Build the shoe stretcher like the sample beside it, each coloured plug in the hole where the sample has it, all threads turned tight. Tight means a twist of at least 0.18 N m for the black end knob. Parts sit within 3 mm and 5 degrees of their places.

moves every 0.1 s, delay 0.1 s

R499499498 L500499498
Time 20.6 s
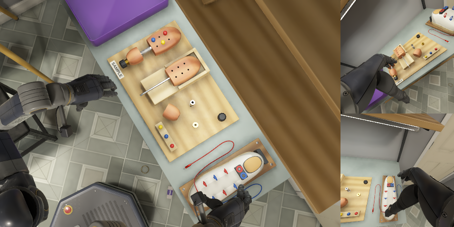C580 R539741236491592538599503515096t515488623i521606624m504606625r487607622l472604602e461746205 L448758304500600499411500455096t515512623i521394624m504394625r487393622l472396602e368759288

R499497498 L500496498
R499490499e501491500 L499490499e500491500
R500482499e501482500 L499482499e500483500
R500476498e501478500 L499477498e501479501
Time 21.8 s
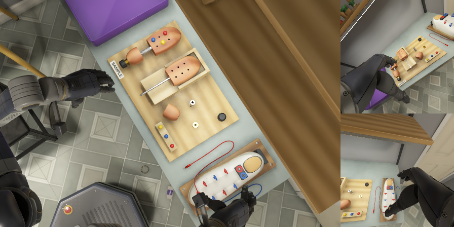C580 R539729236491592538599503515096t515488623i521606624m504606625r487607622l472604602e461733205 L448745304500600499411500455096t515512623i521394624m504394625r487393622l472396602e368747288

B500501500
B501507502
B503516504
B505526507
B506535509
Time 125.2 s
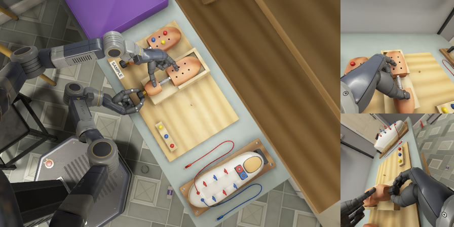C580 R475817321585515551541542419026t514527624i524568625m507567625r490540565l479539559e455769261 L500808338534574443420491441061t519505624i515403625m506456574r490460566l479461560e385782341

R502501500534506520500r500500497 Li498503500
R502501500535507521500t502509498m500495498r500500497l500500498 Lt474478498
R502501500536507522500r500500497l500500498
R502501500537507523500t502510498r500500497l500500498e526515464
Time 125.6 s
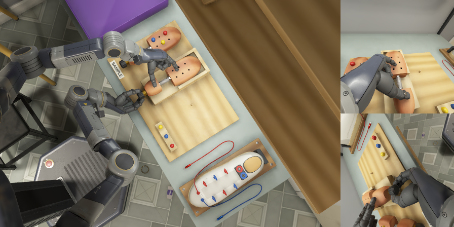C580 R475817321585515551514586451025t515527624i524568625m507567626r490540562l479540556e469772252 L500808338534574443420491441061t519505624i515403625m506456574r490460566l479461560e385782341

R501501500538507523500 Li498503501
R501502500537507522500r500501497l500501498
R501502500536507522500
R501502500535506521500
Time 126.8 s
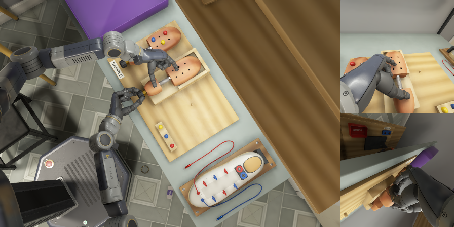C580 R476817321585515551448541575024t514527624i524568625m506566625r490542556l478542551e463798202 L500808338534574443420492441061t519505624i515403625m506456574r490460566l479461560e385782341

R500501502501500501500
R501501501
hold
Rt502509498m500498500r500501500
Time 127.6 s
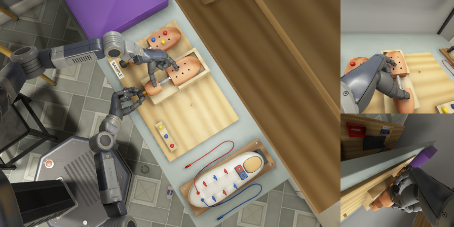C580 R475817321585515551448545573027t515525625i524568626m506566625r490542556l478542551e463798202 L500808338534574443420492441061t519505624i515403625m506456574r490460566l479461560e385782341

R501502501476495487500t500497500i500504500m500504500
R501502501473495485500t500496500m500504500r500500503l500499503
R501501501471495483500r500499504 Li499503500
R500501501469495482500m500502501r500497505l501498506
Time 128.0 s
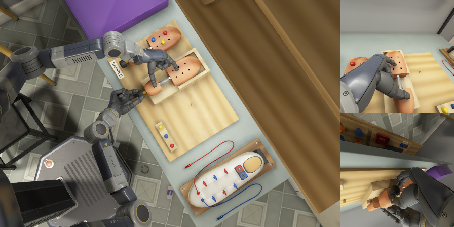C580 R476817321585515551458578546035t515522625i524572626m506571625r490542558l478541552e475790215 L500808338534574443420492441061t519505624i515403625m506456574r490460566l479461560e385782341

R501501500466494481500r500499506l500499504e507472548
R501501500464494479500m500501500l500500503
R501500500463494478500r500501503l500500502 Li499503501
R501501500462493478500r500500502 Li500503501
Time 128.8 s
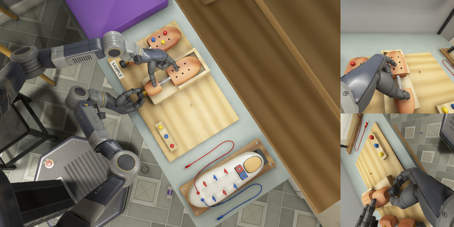C580 R475817321585515551520579443037t515521625i524573626m506573625r490540566l479540559e468771252 L500808338534574443420491441061t519505624i516403626m506456574r490460566l479461560e385781341

R502501500468494481500l500499501
R502500500469494482500
R501501500471495483500 Li498502500
R501501500473496485500
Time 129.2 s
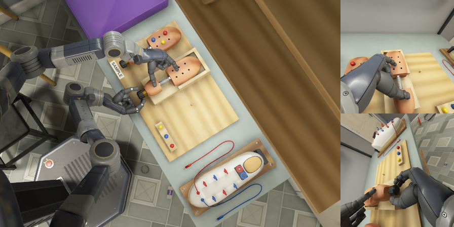C580 R475817321585515551544534417037t515521625i524573626m506573625r490540566l478539560e454769261 L500808338534574443420491441061t519505624i516403626m506456574r490460566l479461560e385781341

R502501500480497488500
R502501499488497493500
R501501500494498497500
R501501500498500499500
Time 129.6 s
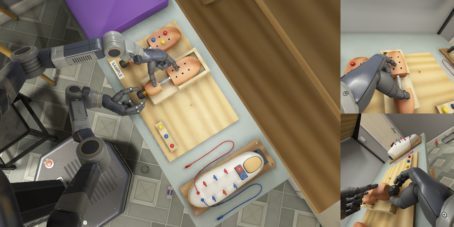C580 R475817321585516551551504414037t515521625i524573626m506573625r490540566l478539560e445770263 L500808338534574443420491441061t519505624i515403625m506456574r490460566l479461560e385781341

R501501500
hold
hold
R501501500504501503500t500503500i500498500m500499500
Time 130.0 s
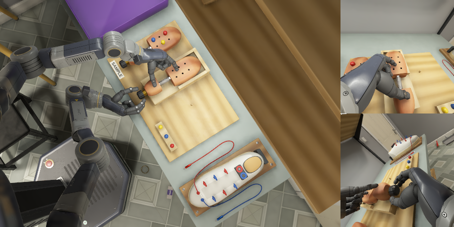C580 R475817321585515551551503414037t515520625i524573626m506573625r490540566l478539560e444771263 L500808338534574443420491441061t519505624i515403625m506456574r490460566l479461560e385781341

R501501500510502506500t500511500i500489500m500491500
R501500501518503510500t500513500i500487500m500489500
R501500501524504514500t500508500i500494500m500489500
R502501500528505517500t502503499i499497499m500501500e531494493
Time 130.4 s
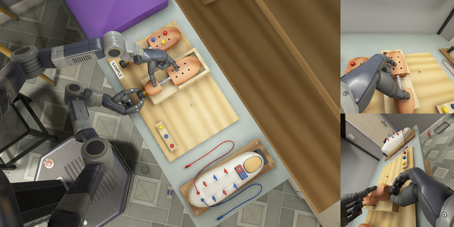C580 R475817321585515551546526415025t513526625i525566627m506566626r490540566l478539560e449770262 L500808338534574443420491441061t519505624i515403625m506456574r490460566l479461560e385781341

R502501501531505519500t503508497i498496498m500500498r500500498l501501498
R502501501532506520500t504512496i498494497m500499497r500500497
R501501500533506520500t503511497m500497498l501500497
R501501500535507521500t503511498i499492498m500495499r500500497l501500497 Li498503501
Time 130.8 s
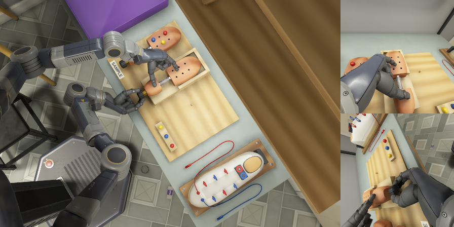C580 R475817321585515551525573436025t514527624i524567626m506567625r490540564l479540558e462769257 L500808338534574443420491441061t519505624i515403625m506456574r490460566l479461560e385781341

R501501500536507522500r500500497
R501501500536507522500
R501501500537507522500i498492498r500500497l500500498
R501501500537507522500 Li499502500
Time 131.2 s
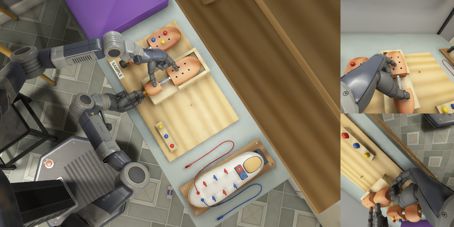C580 R476817321585515551492598485024t514527624i525567626m507566625r490540561l479540555e475774244 L500808338534574443420492441061t519505624i515403626m506456574r490460566l479461560e385781341

R501501500536506522500e509522453
R501501500534506521500t504511498r500501498l500501498
R501502500532506520500
R501502501530505518500
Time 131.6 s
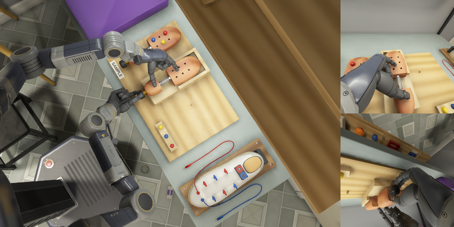C580 R476817321585515550462584539024t514527624i524567626m506566625r490540558l479540553e478784224 L500808338534574443420492441061t519505624i515403626m506456574r490460566l479461560e385781341

R501501501528504516500i499491498r500501498l500501499 Li499502500
R501501501525504515500
R500502501521504513500t503510498i499492498m500498499l500501499
R500502501515502509500t502508498r499502500 Li499502500
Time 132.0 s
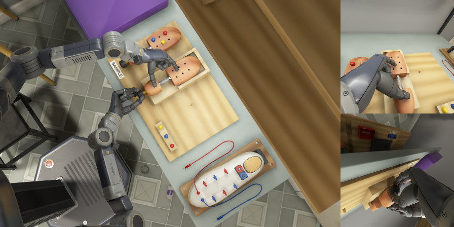C580 R476817321585515550449550570024t515527625i525567626m506565625r490541556l478541551e470794207 L500808338534574443420492441061t519505624i515403625m506456574r490460566l479461560e385781341

R501502501509501506500i498493498r499501500
Rt502509498m500499500l500500501 Lt474479498
R500501501501500501500r500500501
R500501501
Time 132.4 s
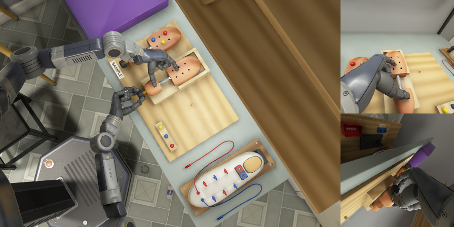C580 R476817321585516551447537576025t515526625i524566626m506565625r490542556l478542551e463798201 L500808338534574443420491441061t519505624i515403625m506456574r490460566l479461560e385781341

hold
R501501501499500500500t502507499i499495499
R501501501496499498500t501502500i500498500m500499500
R501501501492499495500t500499500i500501500m500501500
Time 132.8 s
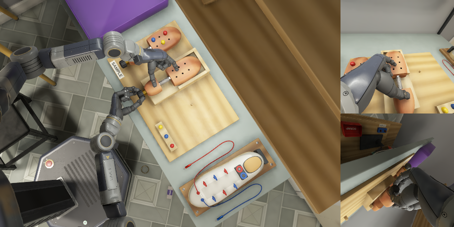C580 R476817321585516551447538576025t515526625i524567626m506565625r490542557l478542552e463798201 L500808338534574443420491441061t519505624i515403625m506456574r490460566l479461560e385781341

R501502500486498492500t500498500i500502500m500503500
R501502500480496489500t499497500i500503500m500504500
R501501501475495486500t500496500i500505500m500505500
R501501501472495484500t500496499i500505499m500504500r500498503l500499501 Li499502501
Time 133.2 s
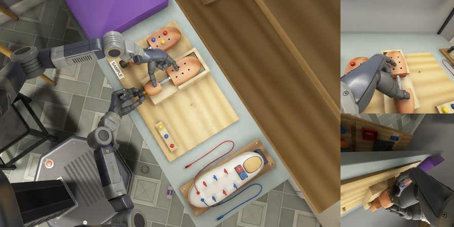C580 R476817321585515551452562561031t515523625i524569626m506569625r490542557l478542552e471794208 L500808338534574443420491441061t519505624i515403625m506456574r490460566l479461560e385781341

R501501501470495482500t500498499m500503500r500499504l501498505
R501500501468494481500r500499504l500499504
R501501500465494480500l500500502
R501501500464494479500i500499500r500500502l500500502
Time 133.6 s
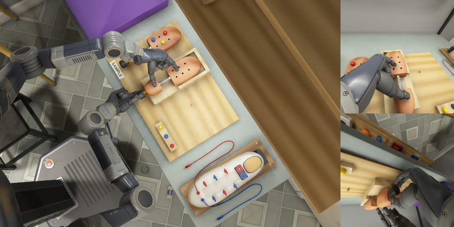C580 R476817321584515551471594520037t515521624i524574625m506572625r490541562l478540556e478783226 L500808338534574443420492441061t519505624i515403626m506456574r490460566l479461560e385781341

R501501501463494479500r500500502 Li499501500
R501501501462494479500r500500502
R501501500463494479500r500500502l501500501
R501501500464493479500r500500502l501500501 Li499501499
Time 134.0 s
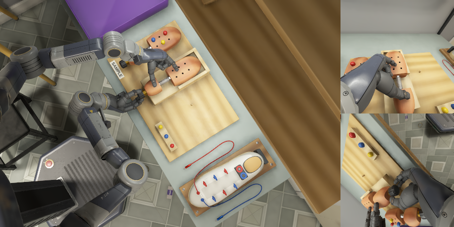C580 R476817321585516551505593463037t515521624i524573625m506572625r490541564l478540558e473773246 L500808338534574443420492441061t519505624i515403626m506456574r490460566l479461560e385781341

R501501500466493480500
R501501500467494480500r500499501l500499501
R501501500468495481500
R502500500469495482500
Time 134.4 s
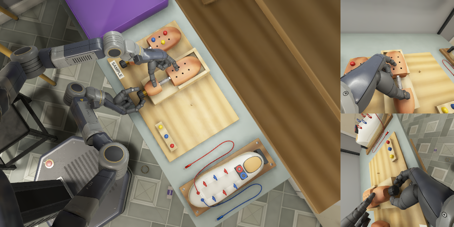C580 R475817321585515551535556425037t515521624i524573625m506572625r490540566l479539559e461769258 L500808338534574443420491441061t519505624i515403625m506456574r490460566l479461560e385781341

R502501500471495484500
R501501500475495485500
R501501500482496489500 Li498502501
R501501499488498494500
